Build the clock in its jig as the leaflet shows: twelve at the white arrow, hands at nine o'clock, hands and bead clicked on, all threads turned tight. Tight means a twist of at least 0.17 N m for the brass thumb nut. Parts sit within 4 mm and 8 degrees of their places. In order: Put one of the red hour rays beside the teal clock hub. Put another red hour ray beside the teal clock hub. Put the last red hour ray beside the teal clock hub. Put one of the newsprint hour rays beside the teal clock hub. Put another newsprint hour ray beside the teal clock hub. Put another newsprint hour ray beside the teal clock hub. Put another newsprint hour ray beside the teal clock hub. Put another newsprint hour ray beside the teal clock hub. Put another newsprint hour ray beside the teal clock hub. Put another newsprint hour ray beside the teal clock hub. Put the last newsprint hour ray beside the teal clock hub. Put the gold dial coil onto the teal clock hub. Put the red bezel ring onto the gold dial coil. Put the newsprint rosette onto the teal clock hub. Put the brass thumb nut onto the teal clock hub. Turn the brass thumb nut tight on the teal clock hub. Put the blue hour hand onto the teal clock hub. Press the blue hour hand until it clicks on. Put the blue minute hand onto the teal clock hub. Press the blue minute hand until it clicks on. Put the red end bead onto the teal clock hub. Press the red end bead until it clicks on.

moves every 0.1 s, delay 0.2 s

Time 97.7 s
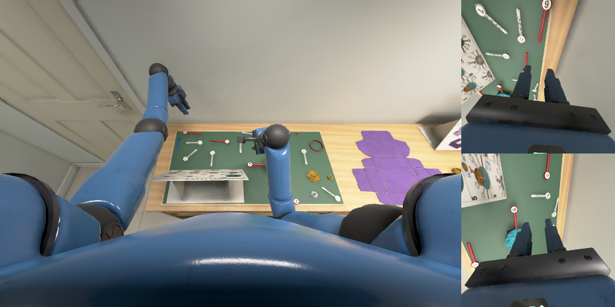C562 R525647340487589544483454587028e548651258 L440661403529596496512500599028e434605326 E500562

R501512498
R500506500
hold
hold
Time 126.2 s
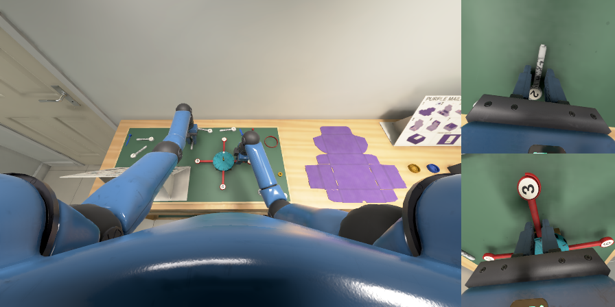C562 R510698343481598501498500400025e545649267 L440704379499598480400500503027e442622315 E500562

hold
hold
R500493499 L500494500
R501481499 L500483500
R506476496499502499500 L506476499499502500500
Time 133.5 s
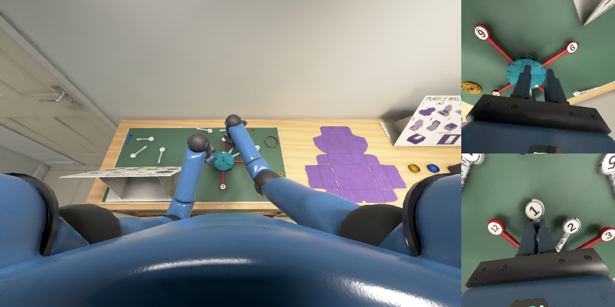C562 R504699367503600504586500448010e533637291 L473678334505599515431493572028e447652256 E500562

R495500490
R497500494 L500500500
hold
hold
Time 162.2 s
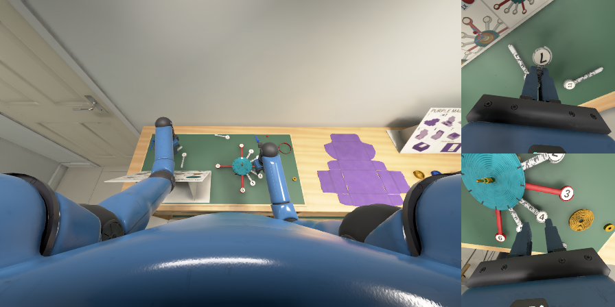C562 R542702330500600499595500531028e551652251 L417707363492599486425503566010e435639293 E500562

R519498506500507499500 L559477497502498502500
R511510503500504499500 L559478495503498502500
R505515501 L559478494504498503500
R501512500 L558479490504499504500
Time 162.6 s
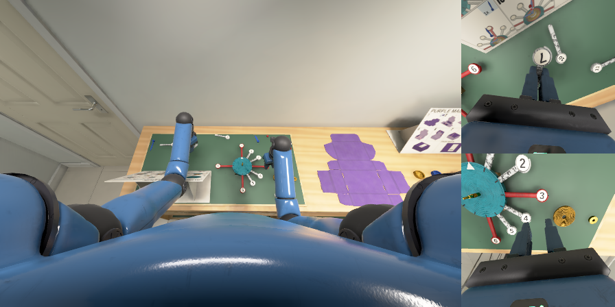C562 R553697334500600500598500518028e552652255 L443698362490599486422501562010e446641290 E500562

R500505500500500500500 L557481485504500506500
L555487479505500507500
L553494473506500506500
L547504465506499503500
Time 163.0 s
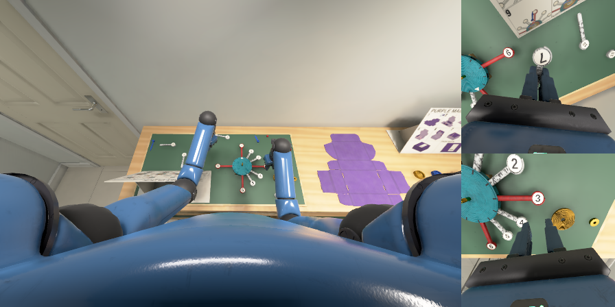C562 R554701334500600500599500517028e552652255 L469689357483598493421491561010e456643286 E500562

L539515458505498500500
R499500499 L530525452503498496500
L521531450500498492500
L515535450498496489500
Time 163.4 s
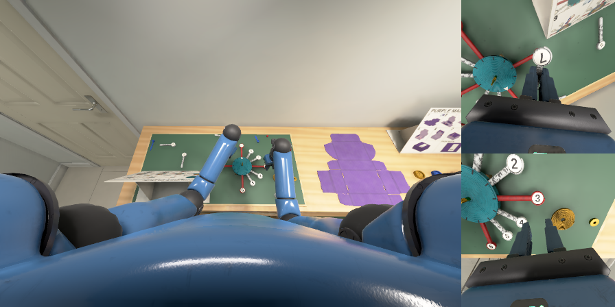C562 R554701334500600500599500517028e552652255 L489690342477597501421481558010e461646274 E500562

L511538453497495488500
L509537464497496490500
L509534482497497493500
L508528497498498496500
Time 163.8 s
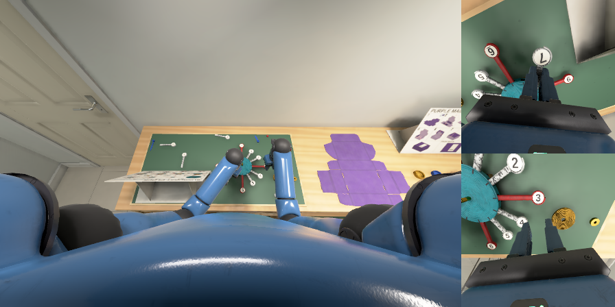C562 R554701334500600500599500517028e552652255 L497705321491600499416493554010e453651258 E500562

L506521505
L504513506
L501505503
hold
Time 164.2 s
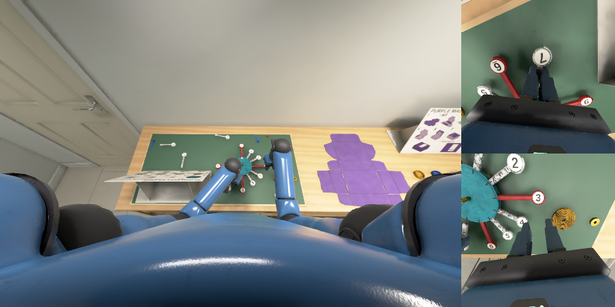C562 R554701334500600500599500517028e552652255 L500717317497600496414500552010e452651257 E500562

hold
hold
L504500505
L507500511
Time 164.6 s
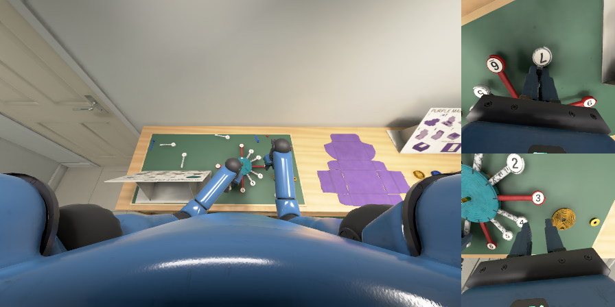C562 R554701334500600500599500517028e552652255 L501719317498600496414500552010e453651258 E500562

L508500514
L508500514
L507499512
L505499509
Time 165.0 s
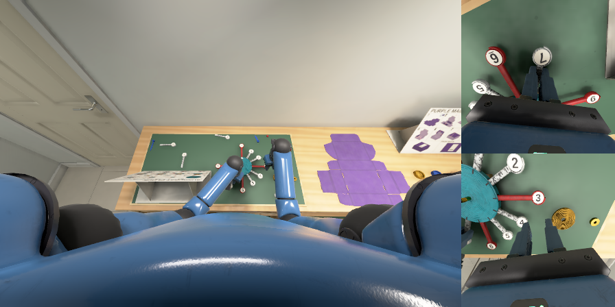C562 R554701334500600500599500517028e552652254 L503719321497600496414500552010e455650261 E500562

L503500505
hold
hold
hold
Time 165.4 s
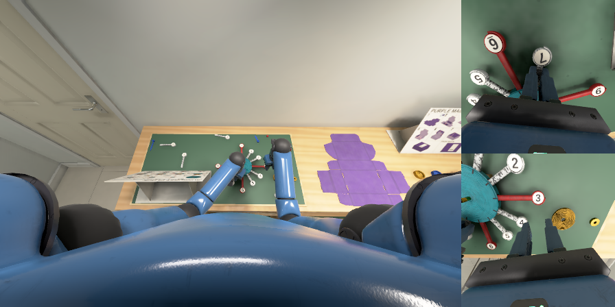C562 R554701334500600500599500517028e552652255 L505719325497600496414500552010e458649265 E500562

L500499501500500500518
hold
hold
hold
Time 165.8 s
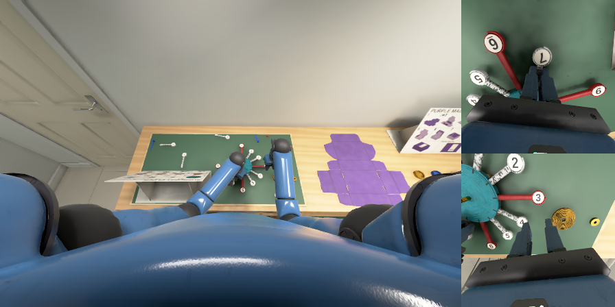C562 R554701334500600500599500517028e552652255 L505719325497600496415500552010e458649265 E500562

hold
hold
R499500501500499500500 L500498499
R494501505500492500500 L500489499
R487501509500483500500 L498476501501501500500
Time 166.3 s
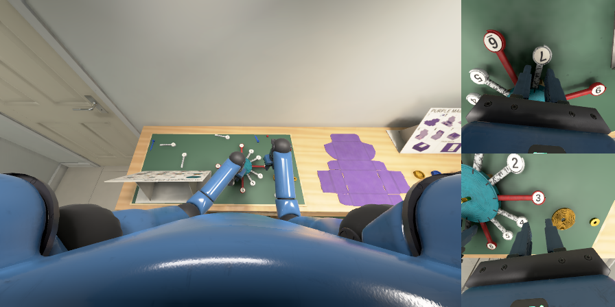C562 R554701334500600500598500518028e552652255 L505718325497600496414500552028e458649265 E500562

R479502515500471500500 L490463507502506502500
R472503520500462501500 L479455514504512503500
R467502523500457501500 L468454521505517503500
R465502524500455500500 L461457525505519503500
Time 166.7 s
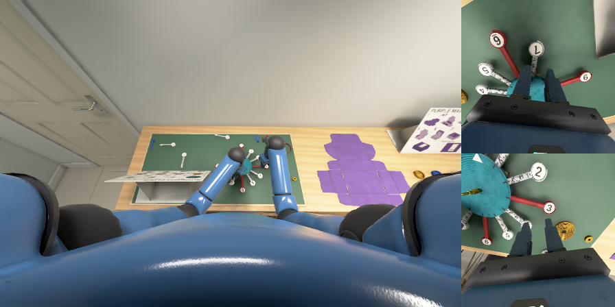C562 R547702339500600500587500549028e551651259 L502706327496600499418497557028e457649264 E500562

R465501525501454500500 L458459527504519502500
R466501525501454500500 L457460527504518500500
R465502522500455500500 L456462526505518499500
R464503519500455500500 L454464526507518500500
